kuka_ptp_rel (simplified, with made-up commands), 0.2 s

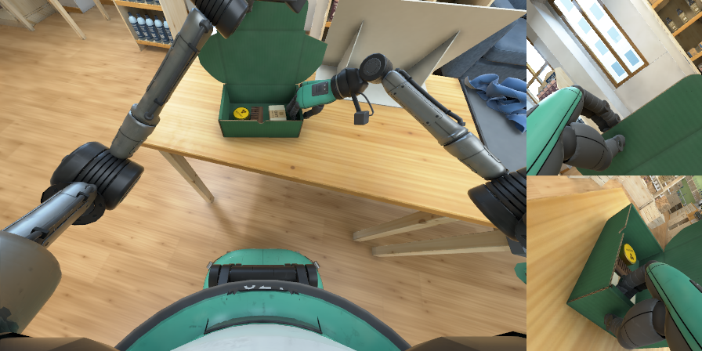R joints 59 43 -48 91 88 -61 -64, 578 -115 45, 26 11 -96, 4 99 12, 3, tips 14 41 122, 22 58 124, 7 60 124, -10 43 56, -22 42 51. L joints 63 16 -42 105 -6 -71 45, 675 31 282, 66 -3 -75, -74 5 -67, 0, tips 17 -44 122, 22 -57 124, 6 -56 124, -10 -43 56, -22 -42 51. Torso joints 158. Base. Head 0 50. Camera 172 -1 457, 44 0 -90, 0 -100 0

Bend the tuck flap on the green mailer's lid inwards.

R: PTP_REL {A1 -0.11, A2 -0.07, A3 0.00, A4 -0.21, A5 0.08, A6 0.06, A7 -0.21}
R: GRIP(0.0)
L: PTP_REL {A1 -5.36, A2 2.33, A3 -2.06, A4 4.10, A5 -10.66, A6 5.45, A7 5.79}
